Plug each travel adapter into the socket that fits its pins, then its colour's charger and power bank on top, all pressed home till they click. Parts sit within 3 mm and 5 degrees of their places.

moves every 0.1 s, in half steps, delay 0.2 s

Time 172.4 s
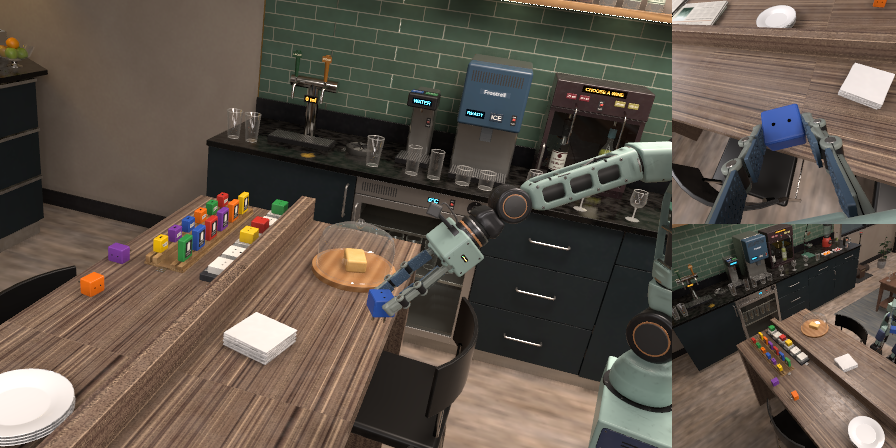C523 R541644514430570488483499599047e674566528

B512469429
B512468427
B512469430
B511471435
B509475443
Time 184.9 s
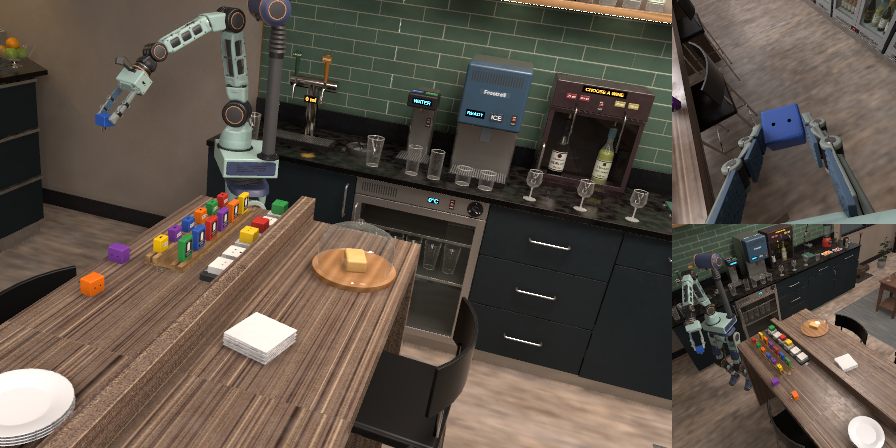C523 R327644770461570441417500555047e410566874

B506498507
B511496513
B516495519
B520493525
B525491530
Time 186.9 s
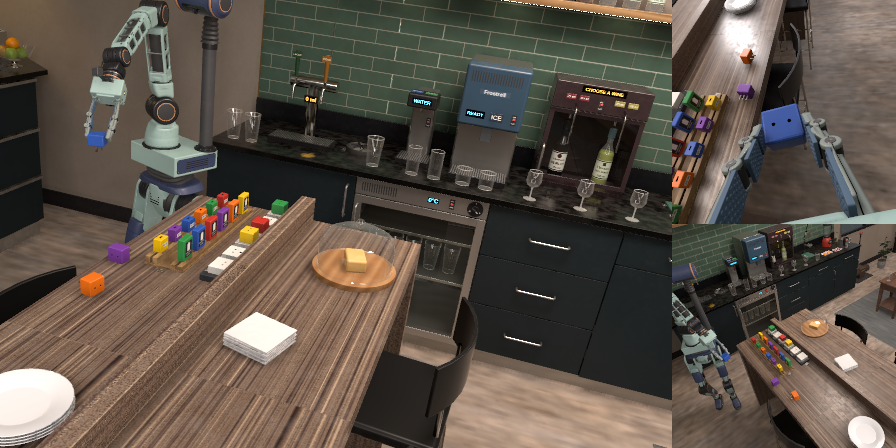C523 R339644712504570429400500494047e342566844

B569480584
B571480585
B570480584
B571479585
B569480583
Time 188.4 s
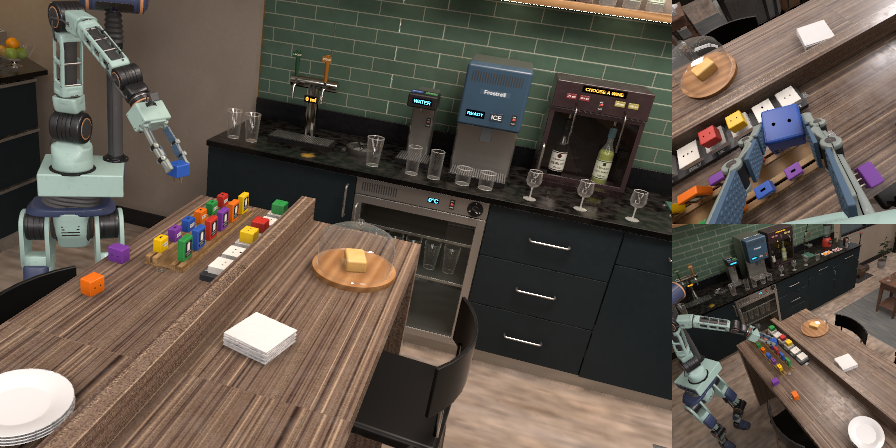C523 R410644664560570462446500416047e305566743

B540487549
B536488544
B533489540
B528490534
B523492528
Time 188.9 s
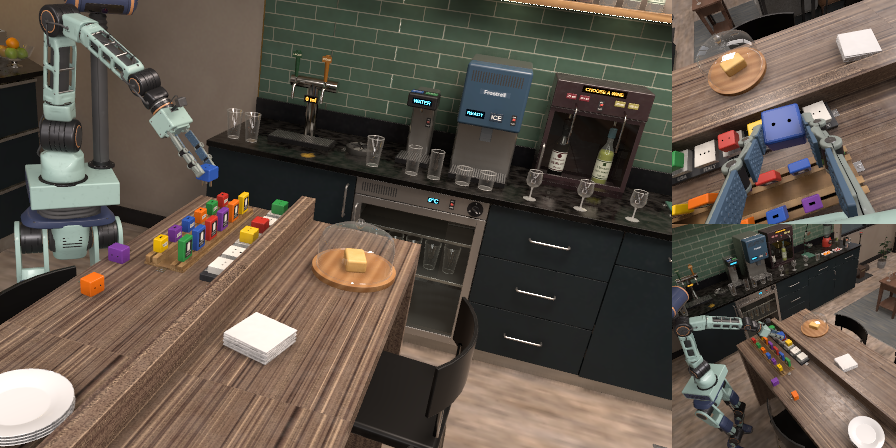C523 R428644664566570474463500407047e310566722

B518494523
B514495517
B509497511
B504499505
hold
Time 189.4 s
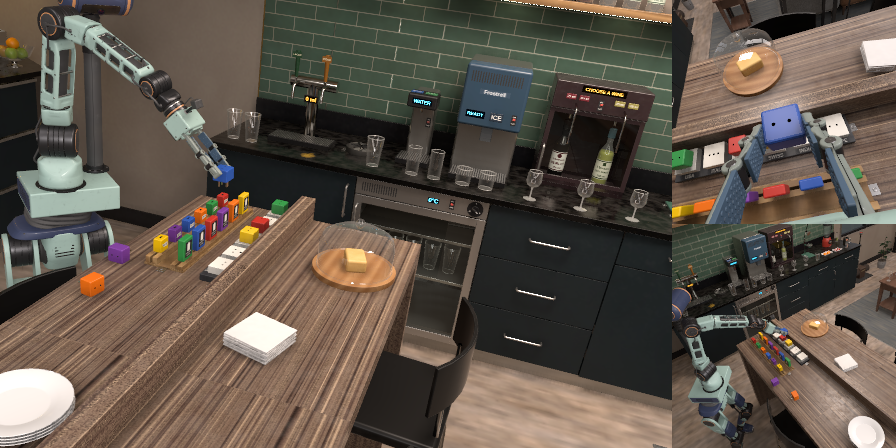C523 R437644665568570480472500404047e313566714

hold
hold
hold
hold
R511498494
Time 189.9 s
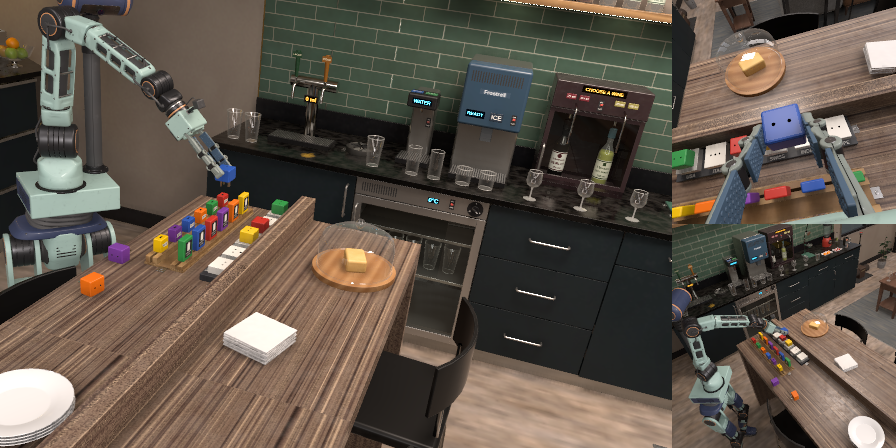C523 R437644666568570480473500404047e313566714

R522498487
R531512478
R533530473
R529556472500500498500
R523578475
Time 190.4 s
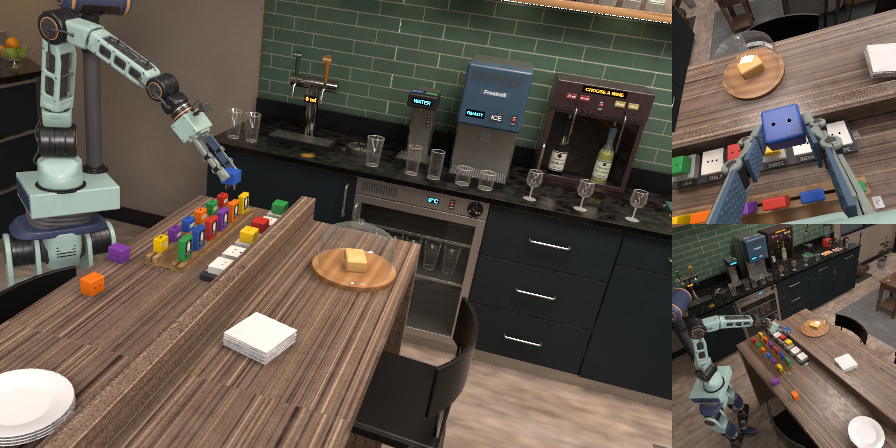C523 R442646662568571480473500404047e316567707

R519594479
R516600482
R512596486
R509586491500500500500
R505562495
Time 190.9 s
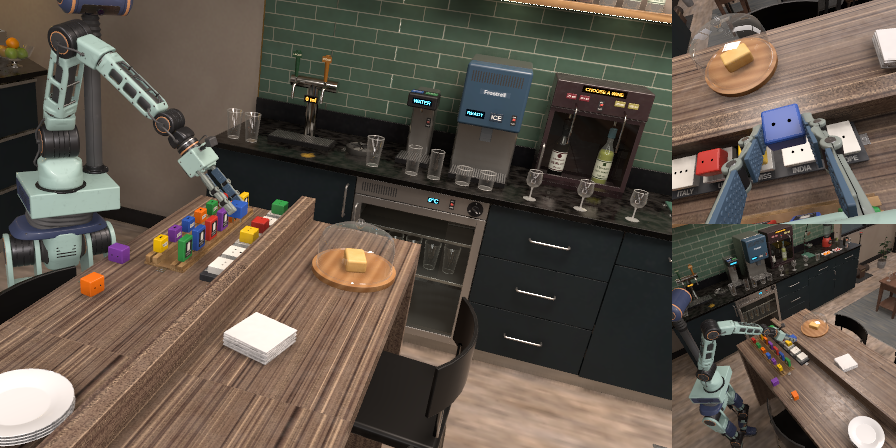C523 R448670656568570481473500404047e327573694

R502540498500500500500
R498522500
R498512498
R500506500
hold
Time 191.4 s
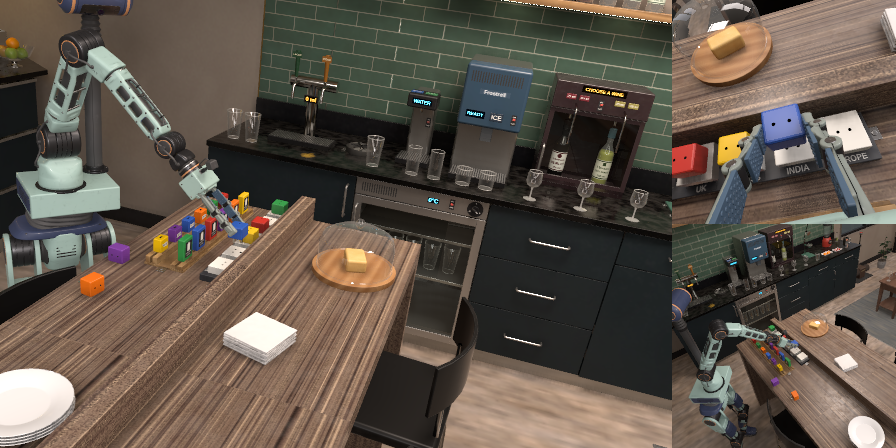C523 R449683655569570481473500404047e336577690

hold
hold
R500514498502502502500
R500526498503504504500
R500526498501504504500
R500514500500502502500
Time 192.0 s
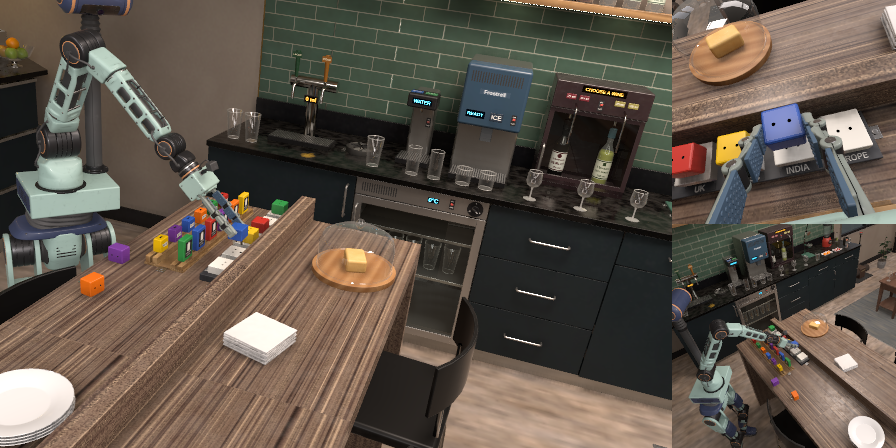C523 R449684655568571481473500404047e337578690

R498508502
R498508500
R500508500
R502508502
R500508500
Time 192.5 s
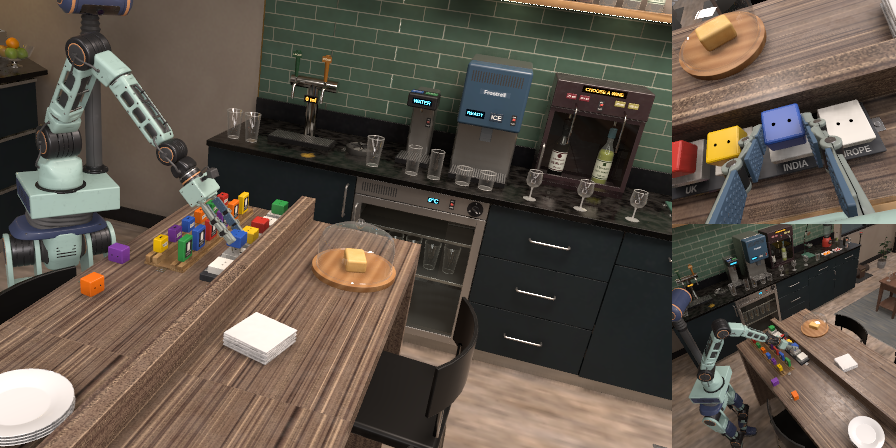C523 R449689655566572480471500404047e341579690

R500508500
R498508500
hold
hold
R498506500
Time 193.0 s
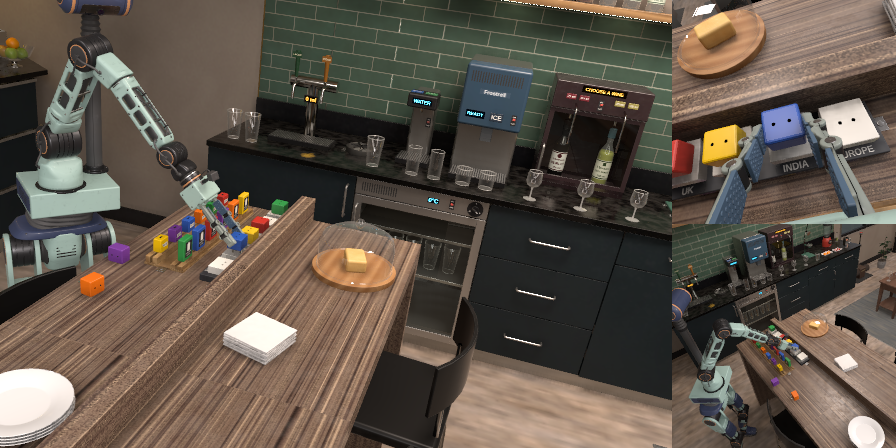C523 R449691655567572480471500404047e342580690

R498512500
R498522500
R498530500
R500540500503500506500
R500540500503500508500
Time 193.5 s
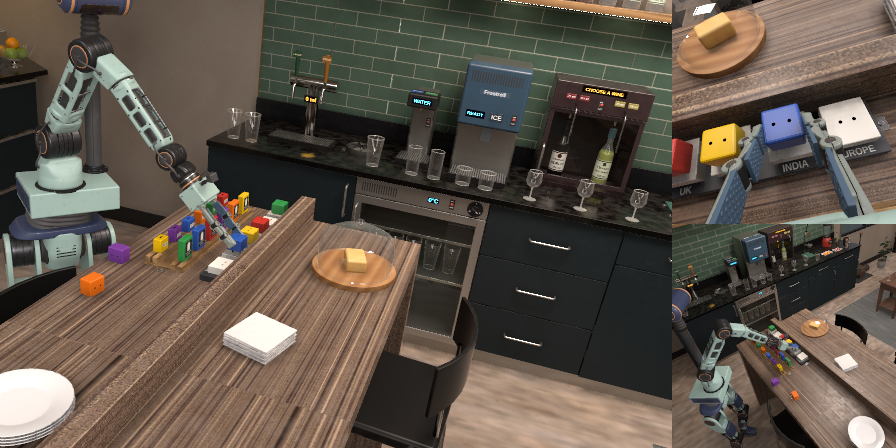C523 R449693655568571480471500404047e343581689

R500546500
R500550498503502510500
R500550498
hold
R500536498
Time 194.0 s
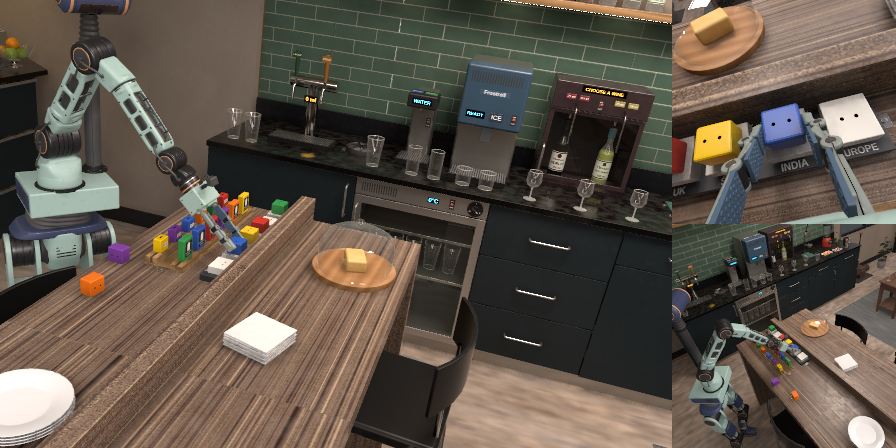C523 R449695655567571479471500404047e345582689

R500528498503500508500
R498516500503500506500
R498504500503500504500
R498496500
R498490500
R498488500502500502500
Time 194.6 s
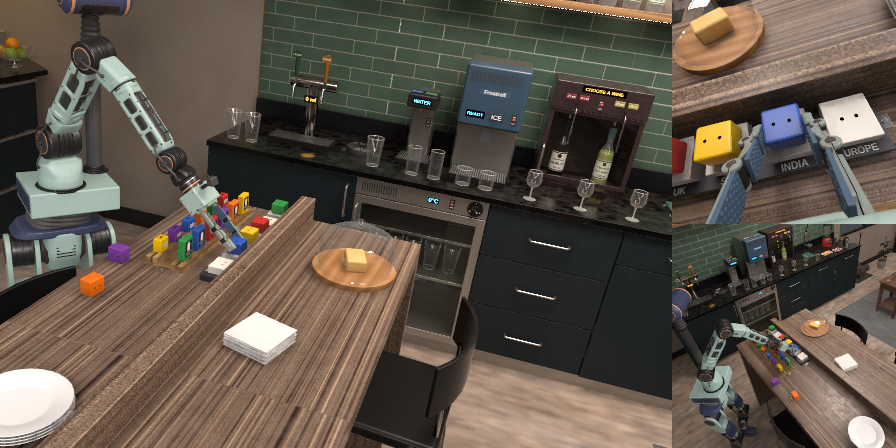C523 R449695655567571480471500404047e344581690

hold
hold
R498490500500500500514
hold
hold
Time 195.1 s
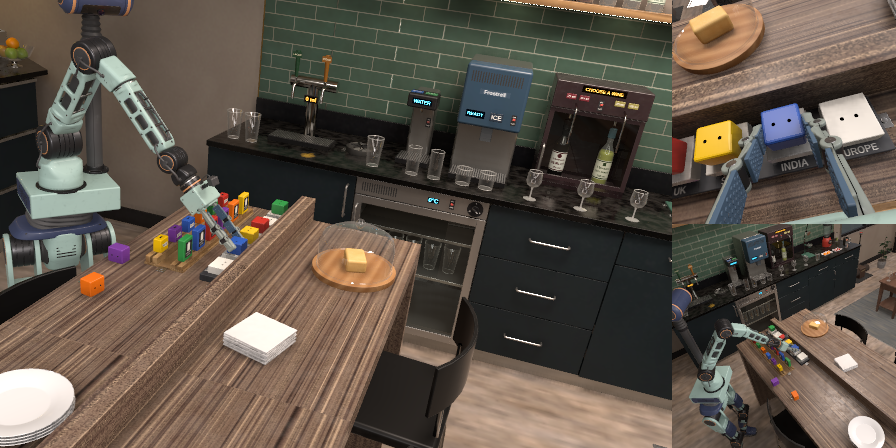C523 R450694655567572480471500404050e343581690

hold
hold
hold
R498490500
R494478501
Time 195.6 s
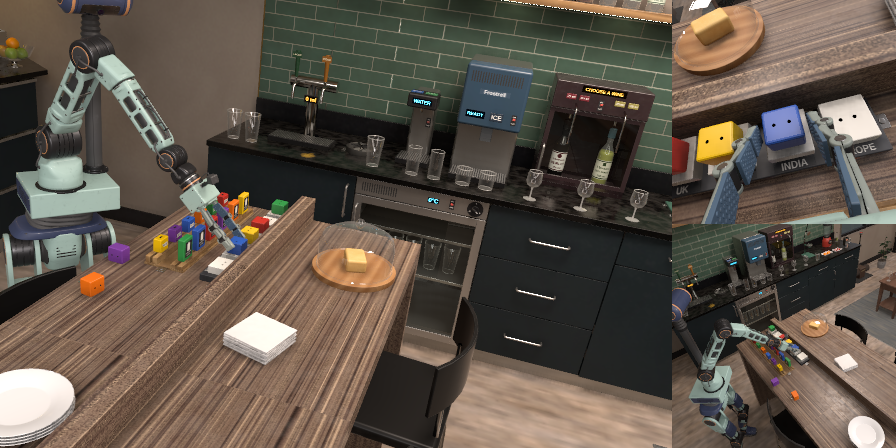C523 R449693655566572480471500404061e343581690

R490460501502500502500
R486450498503502504513
R472448486503502510500
R458458473506502515500
R440472456511502521500
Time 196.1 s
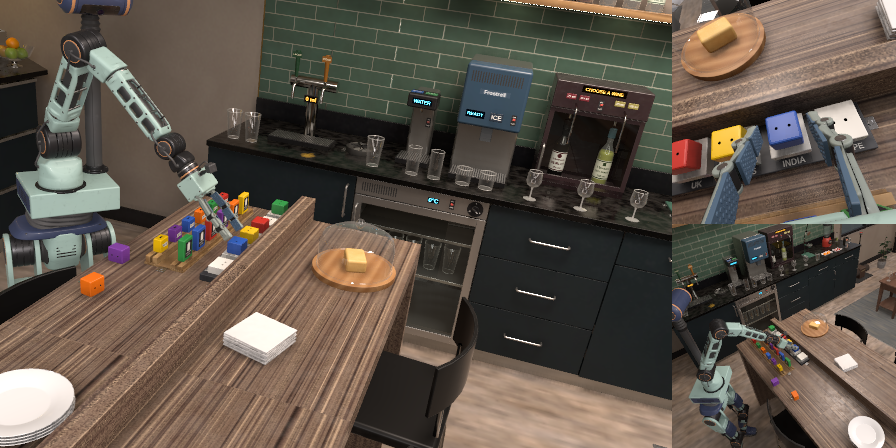C523 R446684655565574480470500404064e337577691

R428486445511502525500
R421496440512502527500
R419500438511504525500
R415502435511504525500
R415504435511504525500
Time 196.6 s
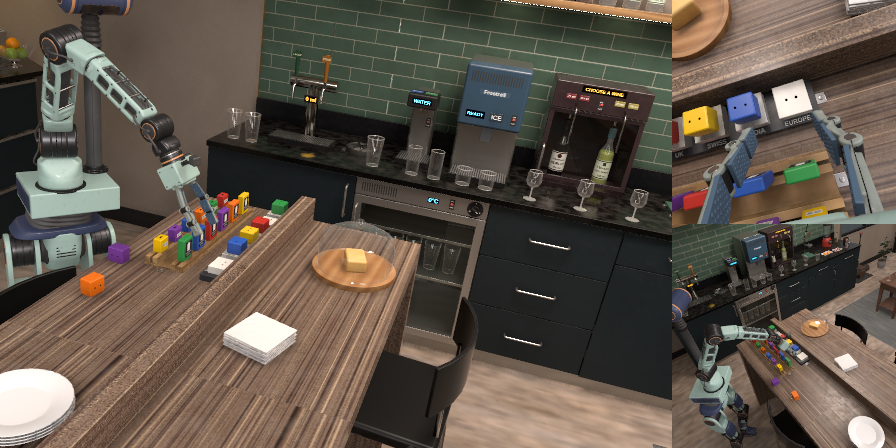C523 R428678641547587486468503405074e325576685

R415506435509504525500
R417508437509504525500
R417508437510504527500
R417510435508504527500
R419512436507504525500
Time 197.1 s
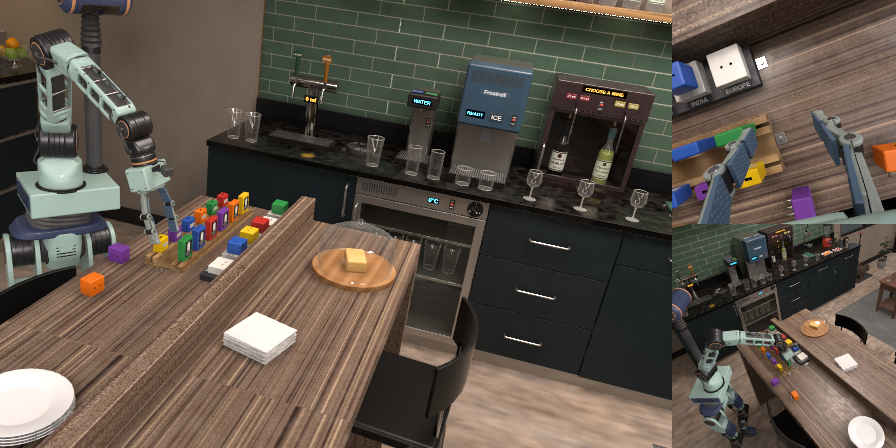C523 R405679624526596495464504407074e321579678

R417512437507504525500
R417514437507504525500
R419518438508504527500
R428524445508504527500
R439528454507504525500
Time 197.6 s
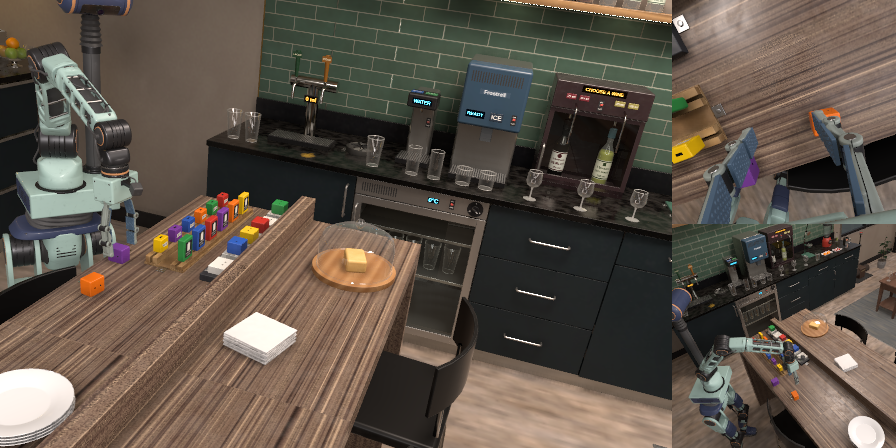C523 R382682606502600502460503408074e323586668

R455524468505504520500
R473518481502502512500
R489508491501500506500
hold
hold
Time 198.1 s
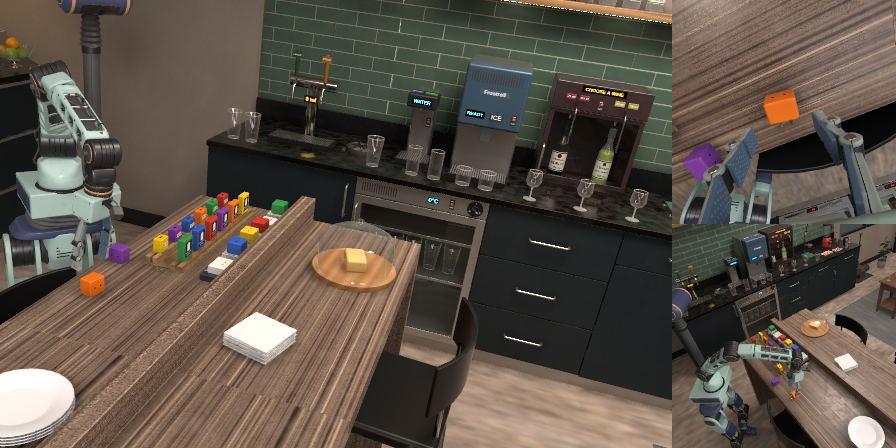C523 R370688597485599508457500410074e328596659

hold
R502512502500502500500
R506524501
R506540501500502500500
R506548501
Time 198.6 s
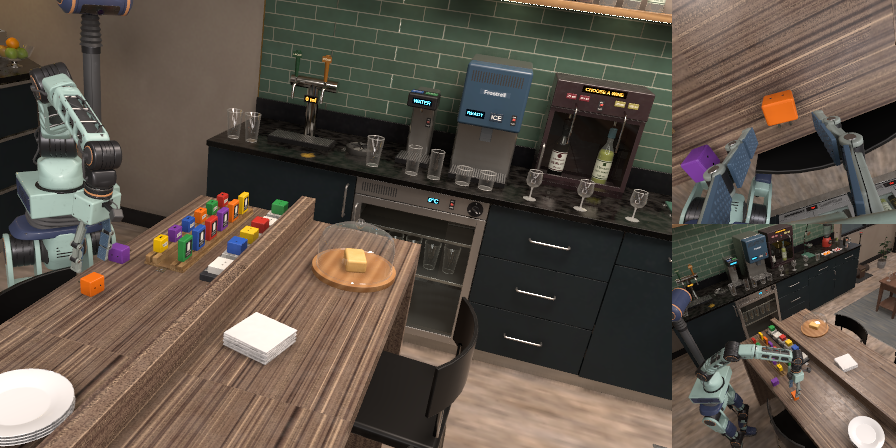C523 R370691597484598508457500410074e328597658

R504550499500502500500
R502546500
R500534500
R500518500
R500506500
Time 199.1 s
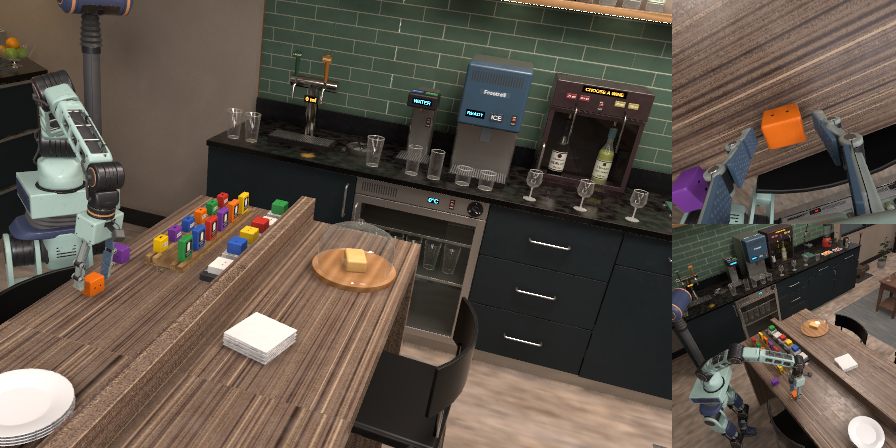C523 R371703597484598508455500410074e330601655

R500502500
hold
R500500500500500500460
R500500500500500500460
R500500500500500500460
R500500500500500500460
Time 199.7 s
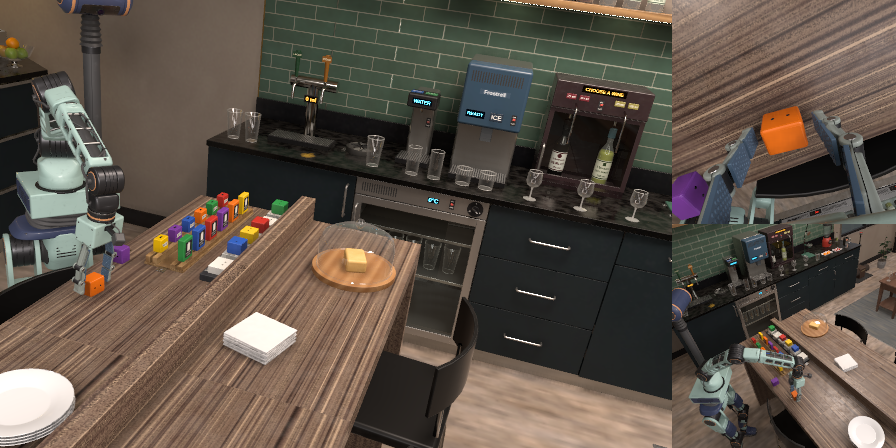C523 R371704597484598508455500410072e330601655

R500500500500500500460
R500500500500500500490
R500500500500500500490
R500500500500500500490
hold
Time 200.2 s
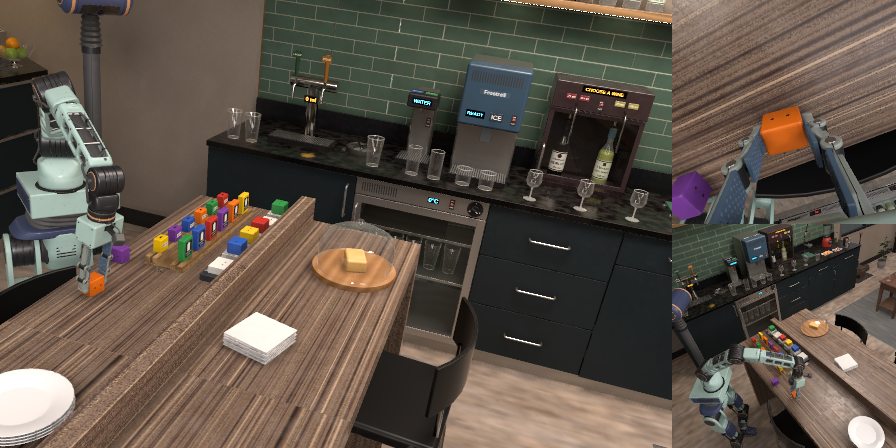C523 R371704597484598508455500410047e330601655

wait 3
R500492500
R498484500500498500500
R499470504500492500500
R498462512500484500500
R497460523500472498500
R494466533500460498500
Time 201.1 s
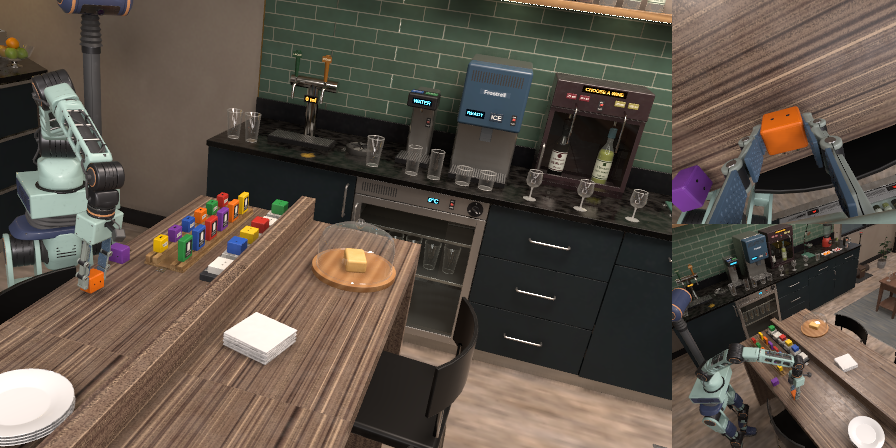C523 R371701597484598507458500409047e329600656

R493480539500452500500e473462528
R494496545500448500500
R493512541502450502500
R495522535502456502500
R497524525500466500500
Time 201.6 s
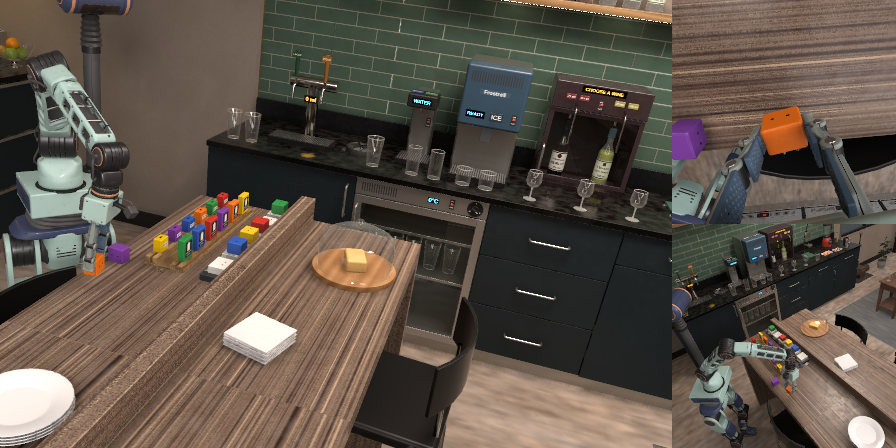C523 R369694606484599501495500400047e323589664

R498520514500478500500
R499510506
hold
R500500500500500500500
hold
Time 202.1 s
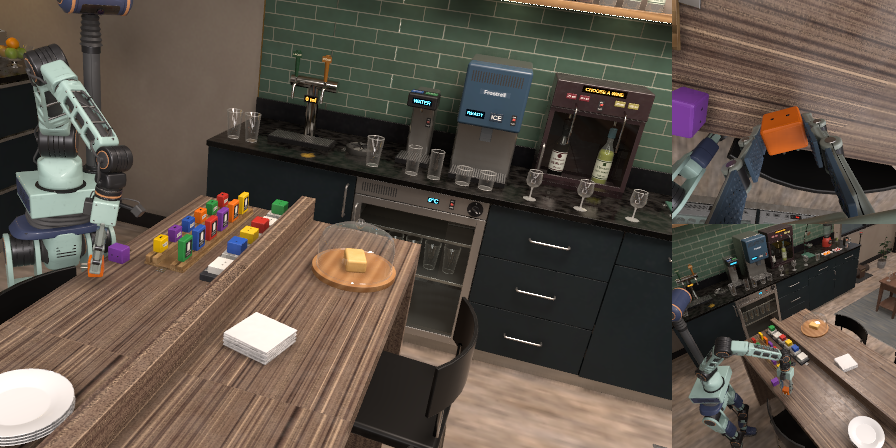C523 R368699612484599497522501402047e322587666

hold
R500508500
R498518500
R498526498
R500530498500500498500
R500522500
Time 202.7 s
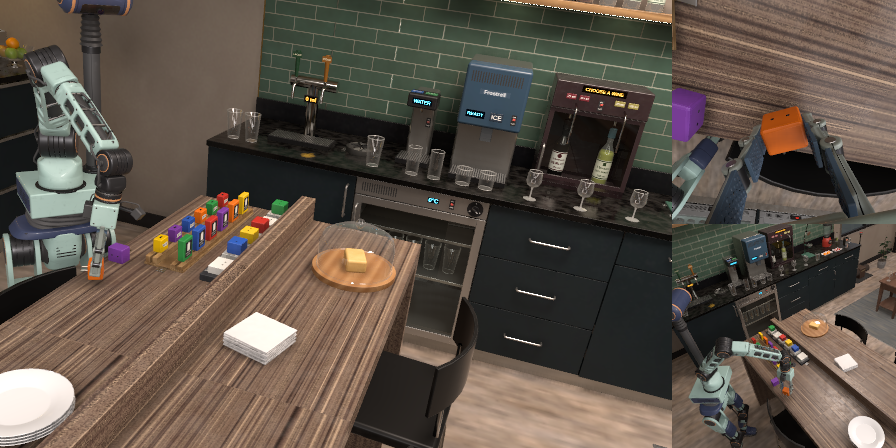C523 R368701612484599497522501403047e322588666

R500512500
R500514500
hold
hold
R500514500500500500527
hold
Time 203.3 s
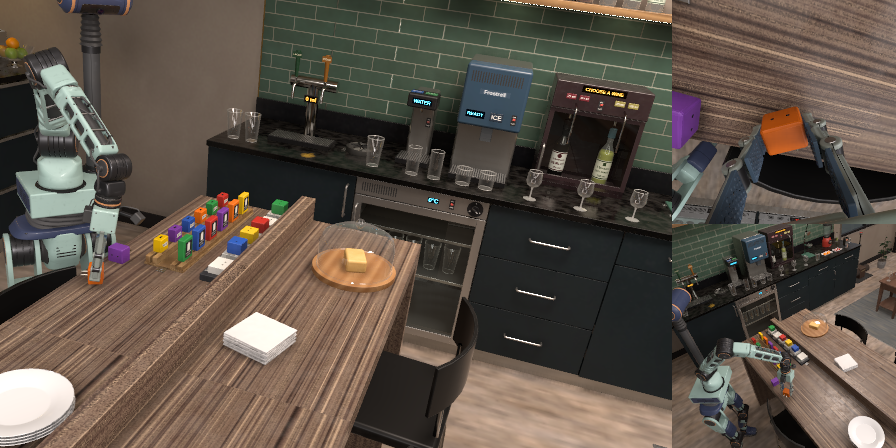C523 R368704612484599497522501403047e323589664

hold
hold
hold
hold
hold
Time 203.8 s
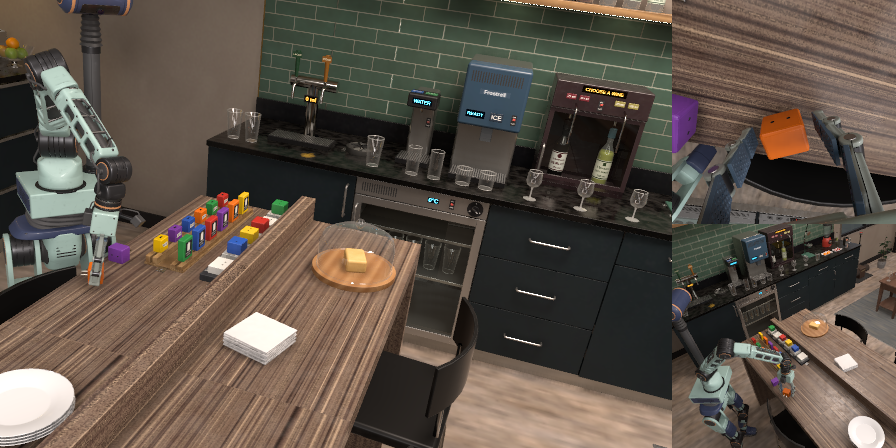C523 R368706612484599497522501403074e323589664

hold
R500494500497500506500
R502488502496500515500
R506482503493500525500
R506482501491500538500
R506488501490500544500
R506496501490500544500
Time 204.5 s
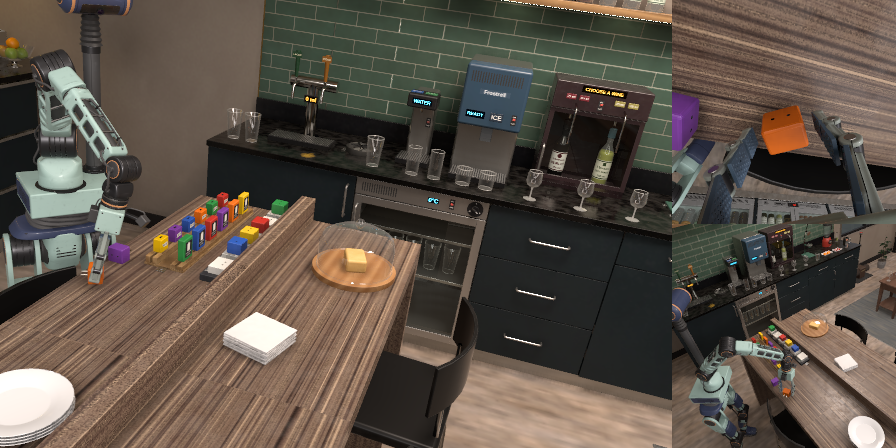C523 R368703612474596494522500403074e328590665

R504500501490500546500
R504502501490500546500
R504506501490500544500
R502510500489500542500
R500510500492500531500
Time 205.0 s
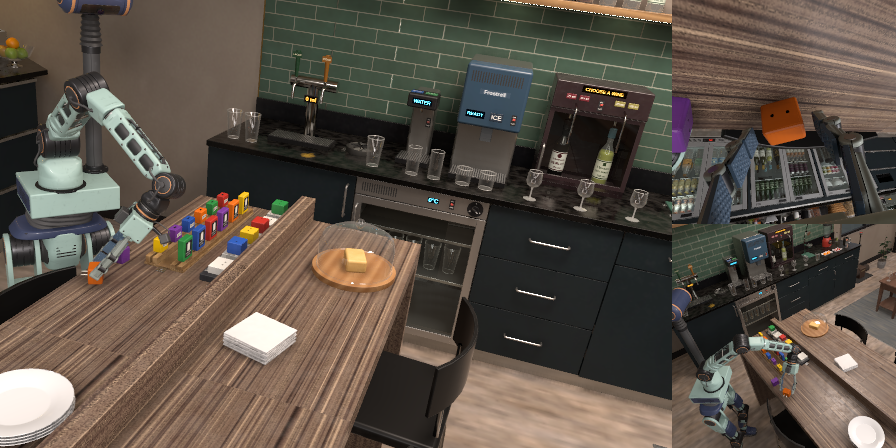C523 R370702613434574485523500403074e354607665

R500510500495500521500
hold
R500502500498500502460
R500500500500500500460
R500500500500498500460
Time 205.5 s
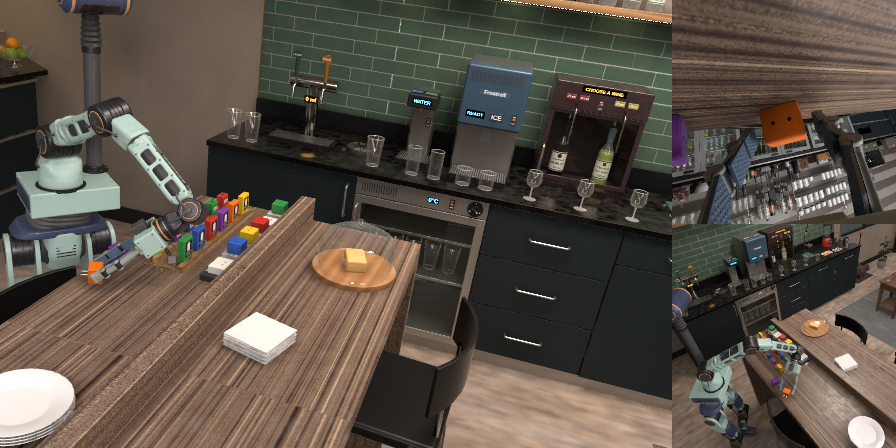C523 R370704613420557482522500403074e362617665

R500500500500498500460
R500500500500500500460
R500500500500500500490
R500500500500500500490
R500500500500500500490
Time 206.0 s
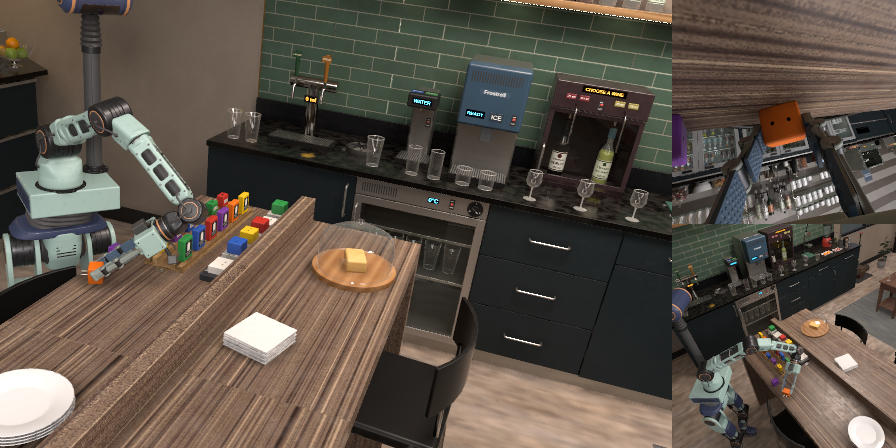C523 R370704613420557481523500403047e362616665

hold
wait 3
R500492500
R500482500500500498500
R508466503497502490500
R521452507495502480500
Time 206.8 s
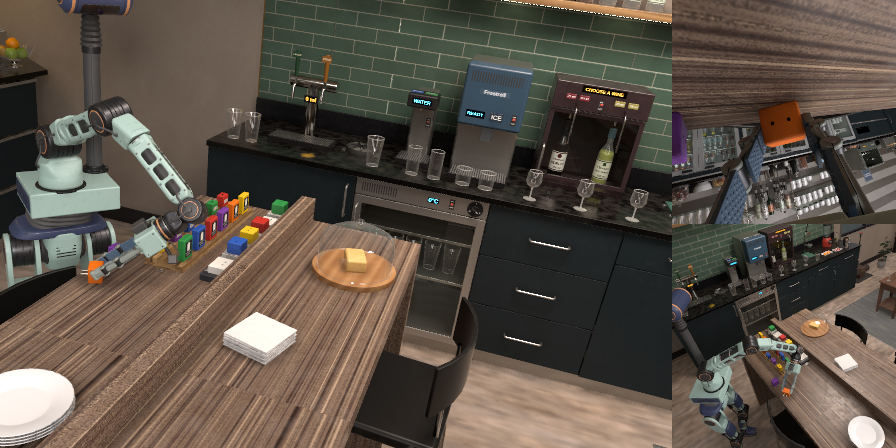C523 R370702613420557481523500403047e362615666

R540444513492502469500
R559442518490504457500e455430524
R578448524489506449500e451432525
R590456526490508443500
R599464529492508441500
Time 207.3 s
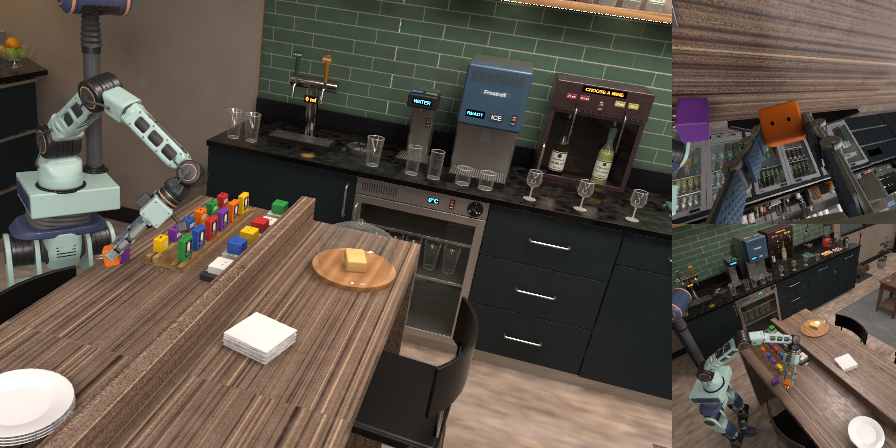C523 R383688617442579478517485403047e352598671

R599470529494510440500
R601476529496512442500
R603480531498512442500
R605486530500510439500
R599490529504510439500
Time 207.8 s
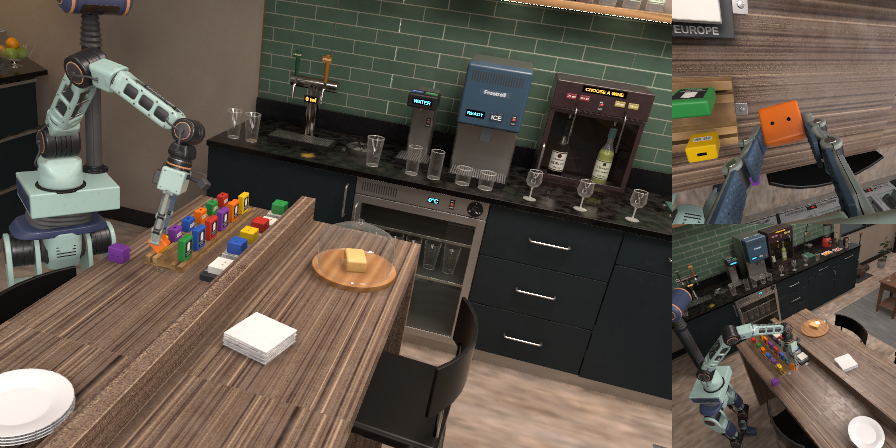C523 R411680625490597476495476403047e342586679

R599498529508510438500
R595508528508510440500
R582522523509510446500
R567530519510508452500
R544530510509506464500
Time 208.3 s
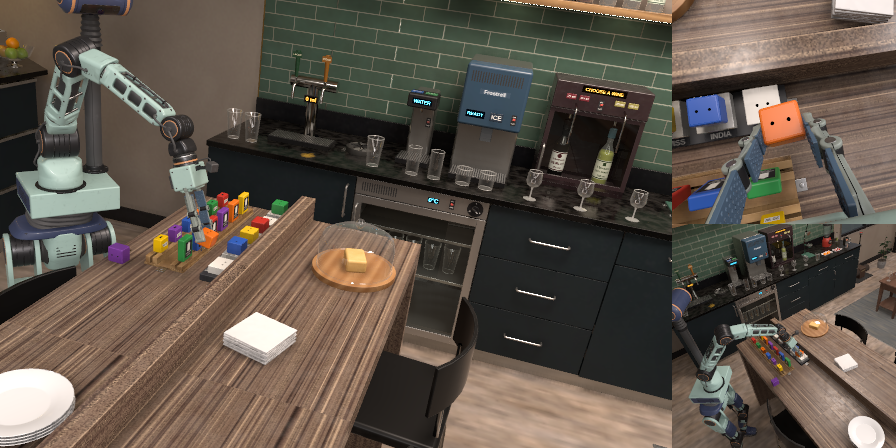C523 R437681633539590480475490404047e335582680

R525526507507502477500
R510520503
R502516500501500496500
hold
R498502500
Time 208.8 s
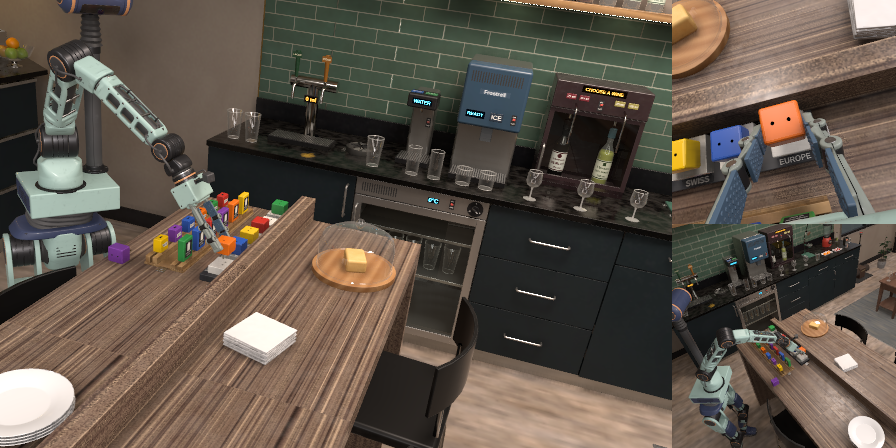C523 R443687635556581483471500404047e334585675

hold
hold
R500494500
R498486500500500502500
R492472499497498508500
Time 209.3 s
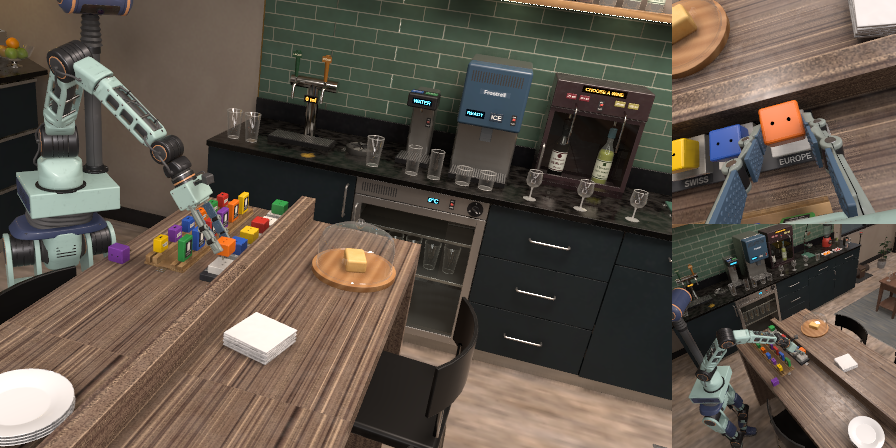C523 R443687635556581483471500404047e334585675

R481462494496498517500
R462458489494496529500
R443462483489492542500
R422474476489490552500
R407488470490490558500
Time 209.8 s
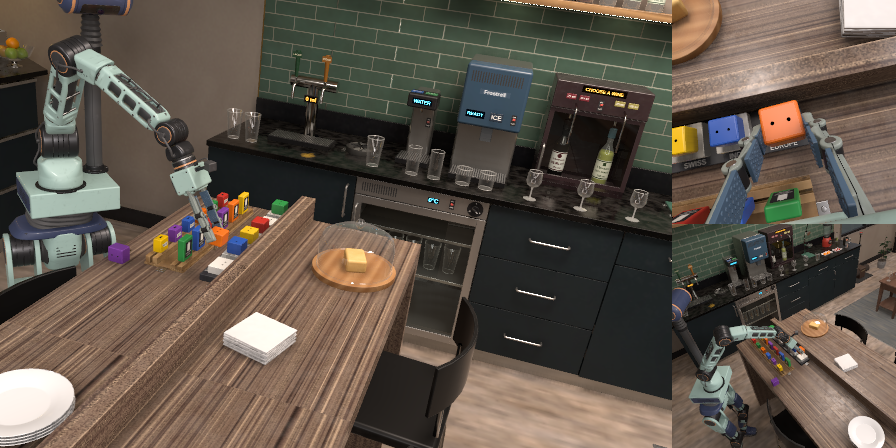C523 R435677633538590481477489403047e334581680

R399504469494490559500e525516491
R395512470496490561500e528524484
R393520468498488561500e534530481
R393526468500488563500e538534479
R391532468502490562500
